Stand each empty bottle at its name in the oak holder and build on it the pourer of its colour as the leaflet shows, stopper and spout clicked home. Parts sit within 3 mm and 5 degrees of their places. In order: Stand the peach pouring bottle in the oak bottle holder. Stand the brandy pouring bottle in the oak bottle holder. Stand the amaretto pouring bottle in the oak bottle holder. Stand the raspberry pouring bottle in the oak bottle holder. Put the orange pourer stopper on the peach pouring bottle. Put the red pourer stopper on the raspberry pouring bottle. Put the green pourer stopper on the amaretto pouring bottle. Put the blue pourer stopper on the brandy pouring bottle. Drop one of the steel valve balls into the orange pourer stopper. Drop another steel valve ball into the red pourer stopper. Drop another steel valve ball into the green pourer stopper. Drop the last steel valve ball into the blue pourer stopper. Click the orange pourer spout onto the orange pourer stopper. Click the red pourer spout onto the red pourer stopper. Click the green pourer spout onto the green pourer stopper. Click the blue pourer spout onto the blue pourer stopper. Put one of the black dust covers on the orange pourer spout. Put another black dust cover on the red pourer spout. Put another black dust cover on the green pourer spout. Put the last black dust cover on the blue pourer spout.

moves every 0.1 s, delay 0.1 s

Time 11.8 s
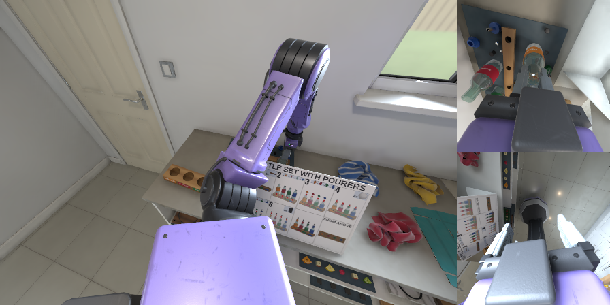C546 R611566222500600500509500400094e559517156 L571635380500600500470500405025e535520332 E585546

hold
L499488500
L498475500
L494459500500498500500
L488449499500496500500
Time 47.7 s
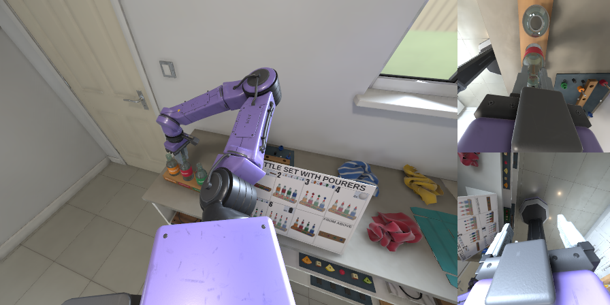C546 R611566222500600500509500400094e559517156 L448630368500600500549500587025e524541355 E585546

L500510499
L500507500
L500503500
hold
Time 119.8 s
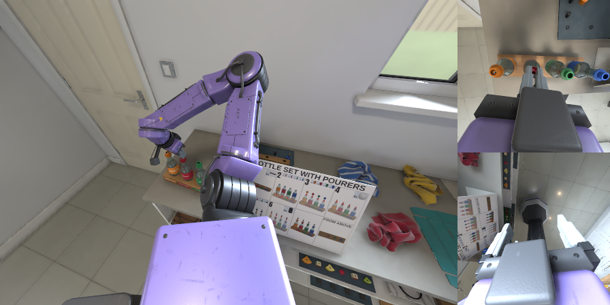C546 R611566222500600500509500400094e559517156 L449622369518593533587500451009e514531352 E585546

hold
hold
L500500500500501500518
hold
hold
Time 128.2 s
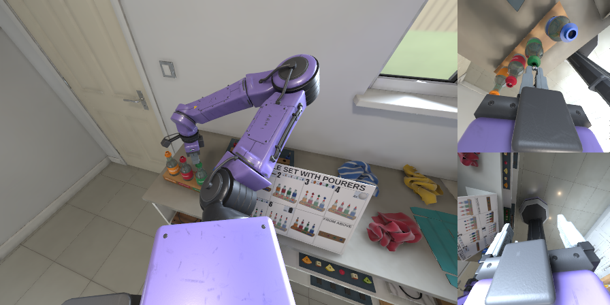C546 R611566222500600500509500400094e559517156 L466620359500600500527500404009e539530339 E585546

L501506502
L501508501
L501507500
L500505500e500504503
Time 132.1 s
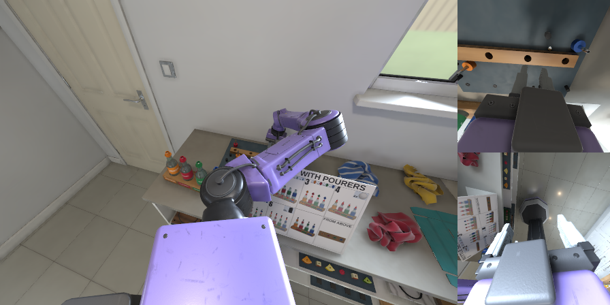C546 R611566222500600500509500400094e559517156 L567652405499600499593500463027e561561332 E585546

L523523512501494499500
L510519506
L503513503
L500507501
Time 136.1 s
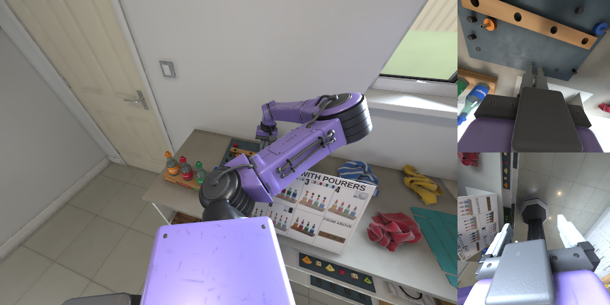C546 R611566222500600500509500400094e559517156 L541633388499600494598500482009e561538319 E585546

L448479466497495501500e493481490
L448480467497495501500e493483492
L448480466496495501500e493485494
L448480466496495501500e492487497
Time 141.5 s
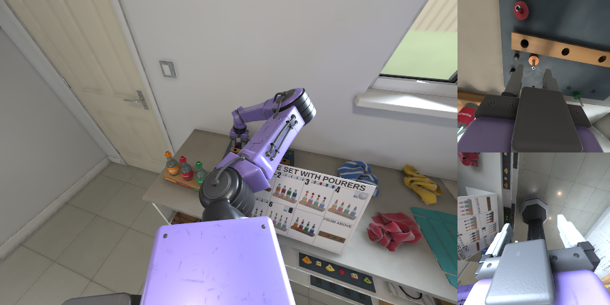C546 R611566222500600500509500400094e559517156 L516651409500600500595500470043e546550346 E585546

hold
L500510500
L500521501
L500533501
L500537501e496523510
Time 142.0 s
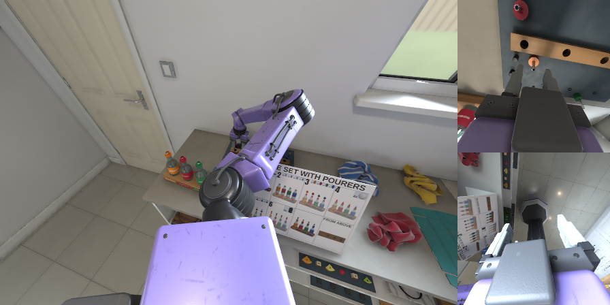C546 R611566222500600500509500400094e559517156 L516655410500600500595500470043e545553348 E585546

L500534500
L500525500
L500515500
L500508500
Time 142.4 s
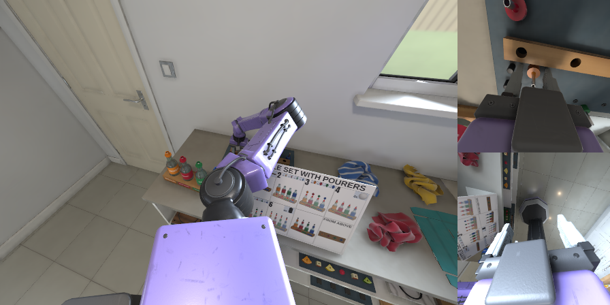C546 R611566222500600500509500400094e559517156 L516667409500600500595500470043e544560350 E585546

hold
hold
hold
L500500499500500500460
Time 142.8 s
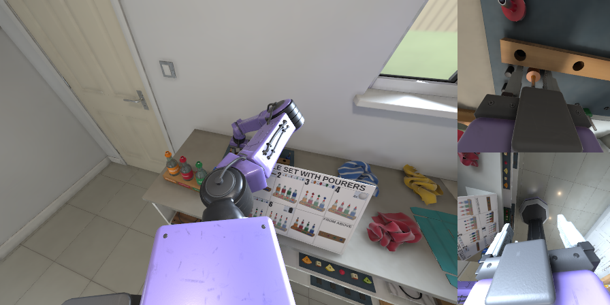C546 R611566222500600500509500400094e559517156 L516668410500600500595500470043e544560350 E585546

L500500499500500500460
L500500499500500500464
L500500500
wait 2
L497490499500499500500
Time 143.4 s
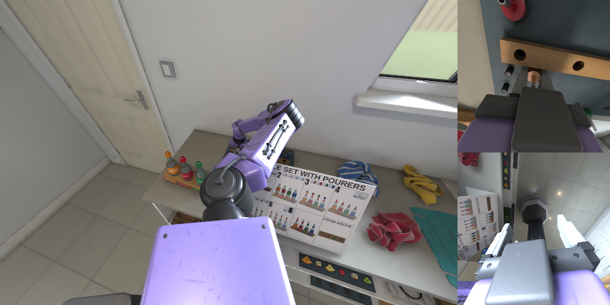C546 R611566222500600500509500400094e559517156 L516668410500600500595500470026e544560350 E585546

L493479497500498500500
L483469493500494500500
L471465488500490500500e500478494
L461463484500486500500e496478496
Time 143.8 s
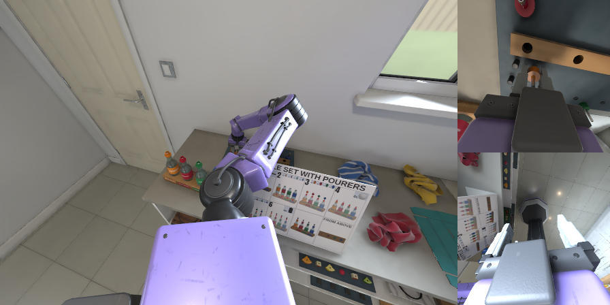C546 R611566222500600500509500400094e559517156 L510659408500600500597500476026e544554349 E585546

L455464483500483500500e494479497
L451466482499482500500e491481499
L450467481499482500500e489483501
L449469480499482500500e488485502
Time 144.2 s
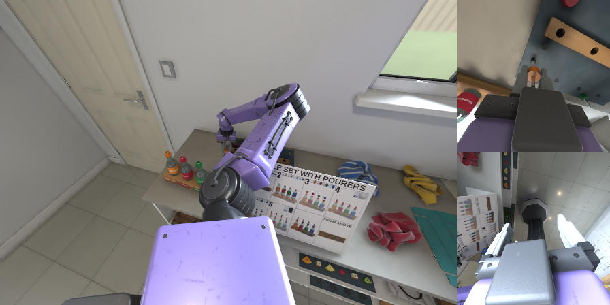C546 R611566222500600500509500400094e559517156 L494647401500600500600500497026e541547348 E585546

L449469480500481500500e487488504
L449470480500481500500e486490505
L448470480500481500500e484492506
L448471479500481500500e482493507
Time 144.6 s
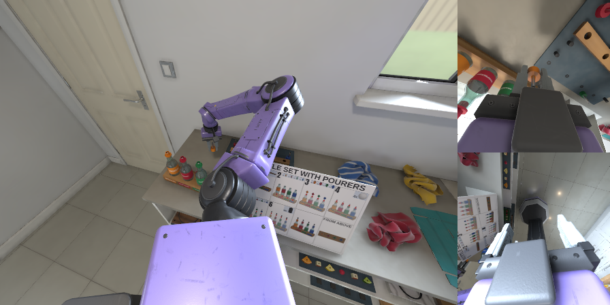C546 R611566222500600500509500400094e559517156 L476636395500600501598500519026e536543350 E585546

L448472479499481500500e480496509
L448472479499481500500e478498510
L448473480499481501500
L447473480500481501500
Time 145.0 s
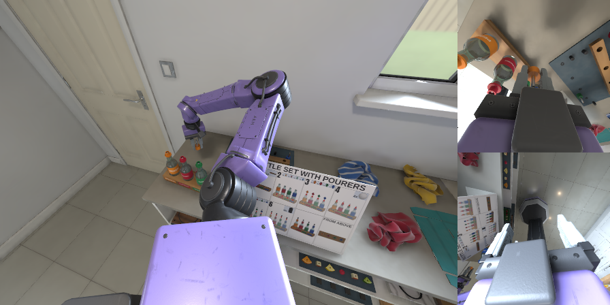C546 R611566222500600500509500400094e559517156 L458626387500600500591500542026e529541353 E585546

L447473480500481501500
L446474479500481500500
L447477479500481500500e467507513
L453485481500483500500e469511513
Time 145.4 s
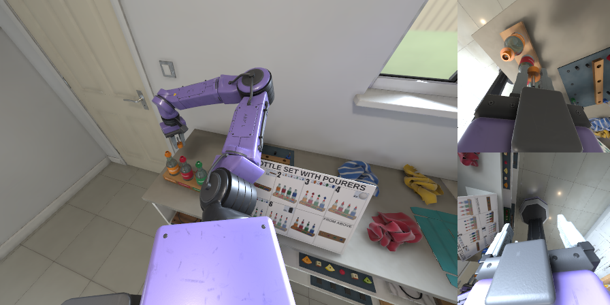C546 R611566222500600500509500400094e559517156 L437616379500600500577500564026e517542357 E585546

L462495485500486501500
L477505491500491501500
L490511496
L498511499
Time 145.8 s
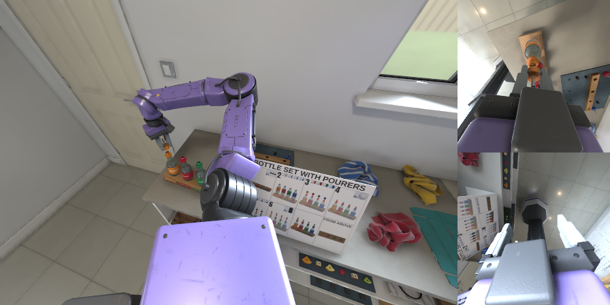C546 R611566222500600500509500400094e560517156 L429618376500600500570500571026e510546360 E585546

L500507499500500500500
hold
hold
L500500500
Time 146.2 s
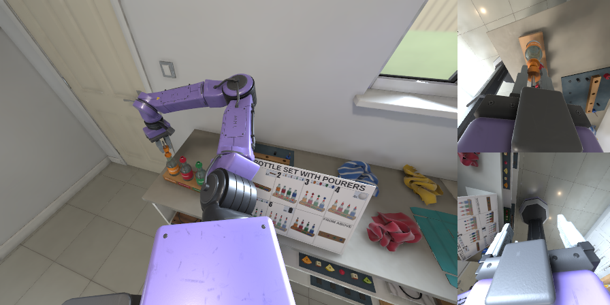C546 R611566222500600500509500400094e559517156 L429619376500600500570500571026e510546360 E585546

hold
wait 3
L500503500
L500507500
L500509500
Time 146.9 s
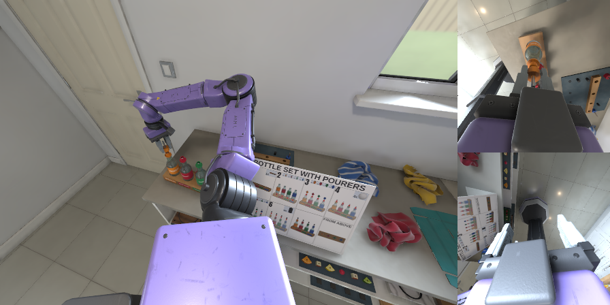C546 R611566222500600500509500400094e559517156 L429620376500600500570500571026e510547360 E585546

L500509500
L500507500
L500506500
L500504500
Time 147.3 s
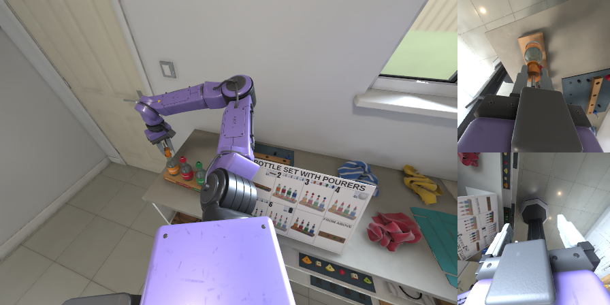C546 R611566222500600500509500400094e559517156 L429623376500600500570500571026e509547361 E585546

L500503500
hold
hold
L499500500
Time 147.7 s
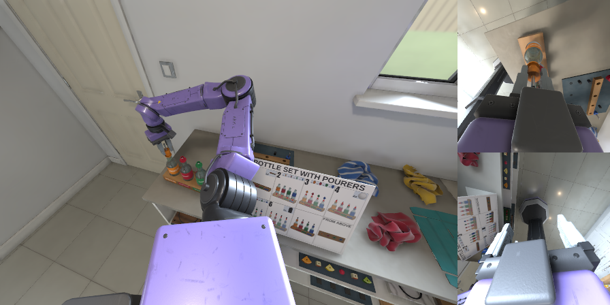C546 R611566222500600500509500400094e559517156 L429623376500600500570500571026e509547361 E585546

L499497500
L499496500
hold
L500499499
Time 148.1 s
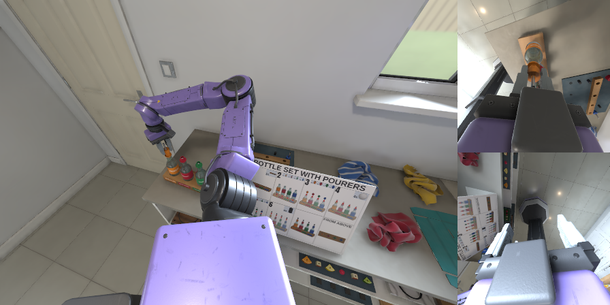C546 R611566222500600500509500400094e559517156 L429622376500600500570500571026e509547361 E585546

L501501499
L500503500
L500504500
L500504500
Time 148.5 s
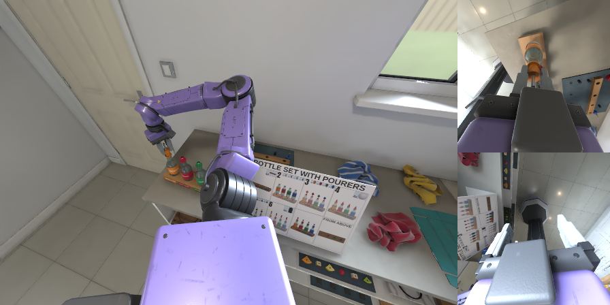C546 R611566222500600500509500400094e559517156 L429623376500600500570500571026e509547361 E585546

L500503500
hold
hold
L500503500
L500507500
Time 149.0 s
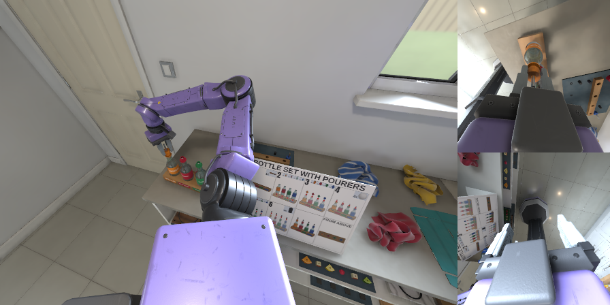C546 R611566222500600500509500400094e559517156 L429624376500600500570500571026e509548361 E585546

L500510500
L500511499
L500511499
L500512499
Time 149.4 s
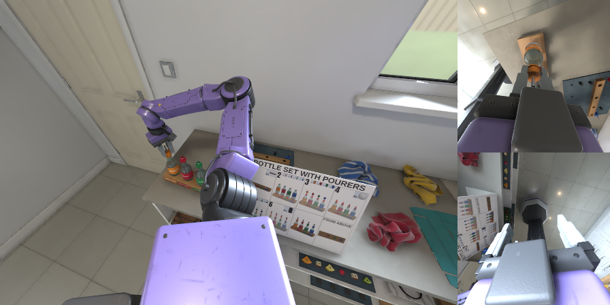C546 R611566222500600500509500400094e559517157 L429626377499600501570500571026e508548362 E585546

L500513500
hold
hold
hold
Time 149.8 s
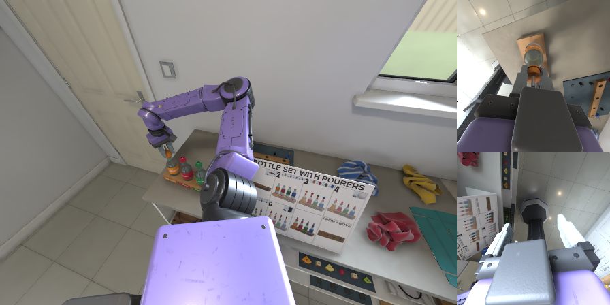C546 R611566222500600500509500400094e559517157 L429627377499600501570500571026e508549362 E585546

hold
hold
L500502500
L500497500
L500494500
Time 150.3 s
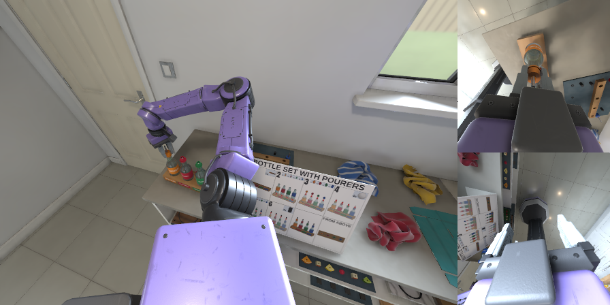C546 R611566222500600500509500400094e559517157 L429627376499600501570500571026e508548362 E585546

L500492500
hold
hold
hold
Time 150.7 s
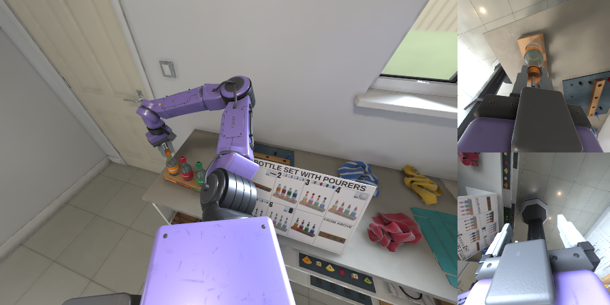C546 R611566222500600500509500400094e559517156 L429625376500600500570500571026e509548361 E585546

hold
hold
L500501500
L500503499
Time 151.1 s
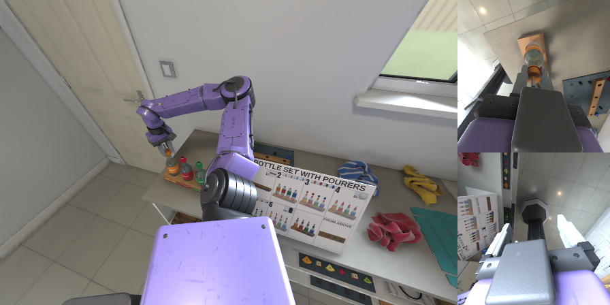C546 R611566222500600500509500400094e559517156 L429625376500600500570500571026e509548361 E585546

hold
hold
hold
hold
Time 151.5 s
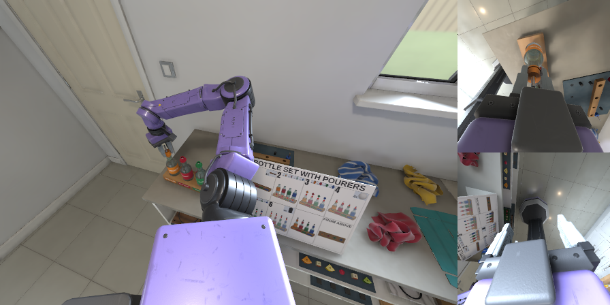C546 R611566222500600500509500400094e559517156 L429626376500600500570500571026e509548361 E585546

L500499500500500500517
hold
hold
hold
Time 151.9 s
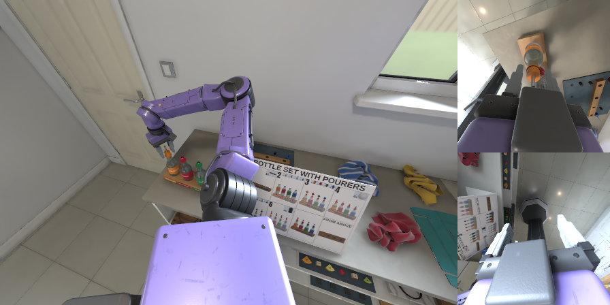C546 R611566222500600500509500400094e559517156 L429626376500600500570500571043e508548361 E585546

hold
hold
L500489499
L500477499
L500461500
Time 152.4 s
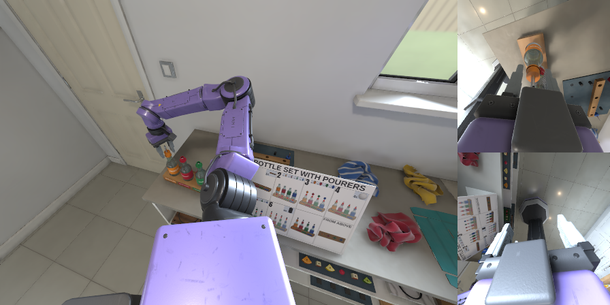C546 R611566222500600500509500400094e559517156 L429623376500600500570500571043e509547361 E585546

L502452501e507489495
L509452506500501500500e512487493
L518459512500502500500e517486491
L531478522500503500500e523487489
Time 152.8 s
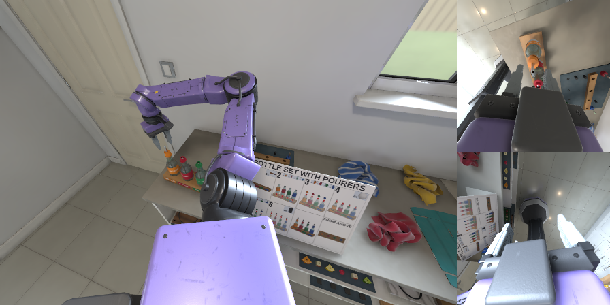C546 R611566222500600500509500400094e559517156 L432607378499600500571500571043e513542358 E585546

L542497530500505500500e527491489
L549512534499505500500e530495489
L551518536500505499500e527498491
L550520536500505499500
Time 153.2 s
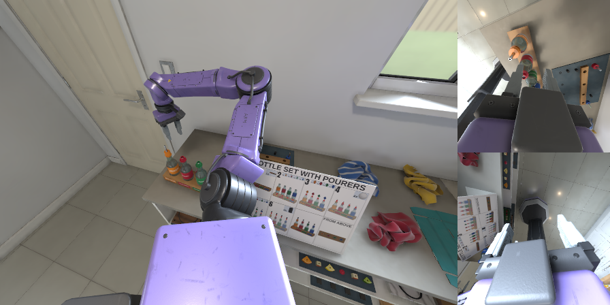C546 R611566222500600500509500400094e559517156 L447608389499600500575501567043e523540355 E585546

L549521535500506499500
L549522534500506500500
L549522534500505500500
L549523534500505500500e514508497
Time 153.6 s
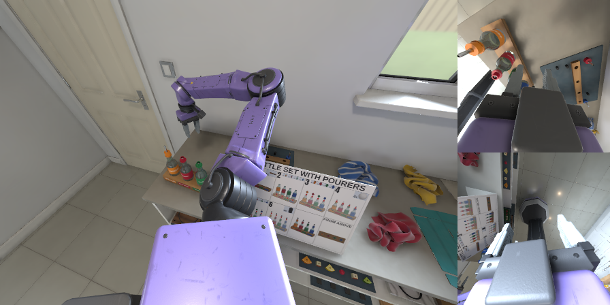C546 R611566222500600500509500400094e559517156 L462615400499600500578501562043e530541352 E585546

L549523534500505499500e512511499
L548524534501505499500
L548524534501505499500
L548525534501505500500
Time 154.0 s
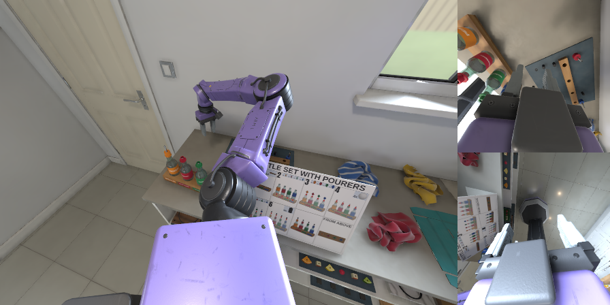C546 R611566222500600500509500400094e559517156 L481624413500600500582500557043e533545352 E585546

L548525534500506500500
L547526533500505500500e501521507
L546528533501505499500
L545530532501505499500
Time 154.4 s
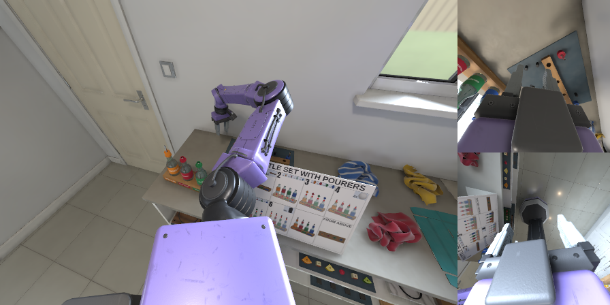C546 R611566222500600500509500400094e559517156 L498633425499600499586501551043e534551354 E585546

L543532531501505499500
L536532526501504500500
L527531519501503500500
L515527511
